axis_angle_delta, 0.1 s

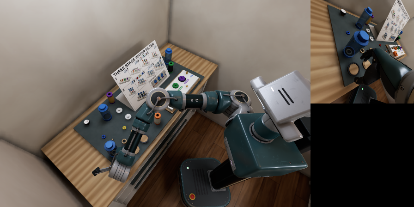R 589 -35 81, -1 0 -100, 11 -99 0, 66, tips 15 6 124, 24 87 126, 6 87 125, -10 41 66, -22 39 59. Base. Camera 429 215 954, -2 -57 -82, -100 5 0

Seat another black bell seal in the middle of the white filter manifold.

position: 0.1 0.1 -2.2; rotation: 0.45 -0.53 -0.72 1.1; gripper: 6.6; thumb: 0.0 0.0 0.0; index: 0.0 0.0 0.0; middle: 0.0 0.0 0.0; ring: 0.0 0.0 0.0; little: 0.0 0.0 0.0
base: 0.0 0.0 0.0
